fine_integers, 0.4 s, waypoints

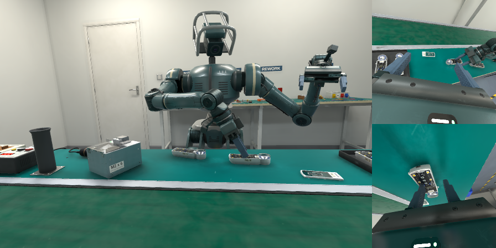R 494 146 797, -2 50 -87, -100 -3 0, 45. L 382 411 1002, 83 -28 -48, -28 -96 8, 110. Base. Camera 1145 102 1019, -96 -23 -19, -23 97 -4
49429,14607,79672,-19612,18965,5280,4544,38217,41149,100189,25192,-3073,14655,11000,0,0,0

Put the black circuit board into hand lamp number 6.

49409,14414,86496,-19612,18965,5280,5980,38233,41156,100181,25193,-3073,14652,11000,2,1,0
